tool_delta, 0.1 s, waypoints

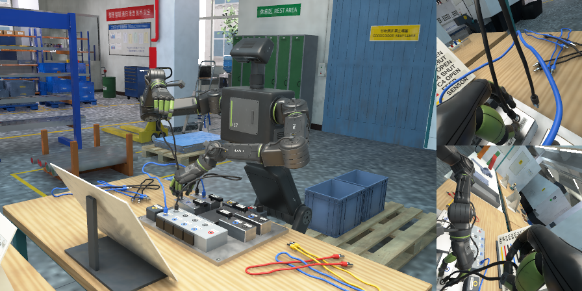R -183 255 1478, 5 95 -31, 39 -31 -87, 0, tips 17 34 107, 19 50 108, 7 45 63, -10 43 56, -22 42 51. L -123 524 1449, -13 96 26, 97 7 22, 23, tips 15 -28 124, 24 -66 125, 6 -66 125, -10 -40 66, -21 -39 60. Base. Camera 612, 1 23 97, 100 -3 0

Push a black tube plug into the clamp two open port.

R499500500499500500500t501507497i502492494m500500500r500500500l501499502 L500500500500500500501t501501500i500500500m500500500r500500499l500500500 B499501500
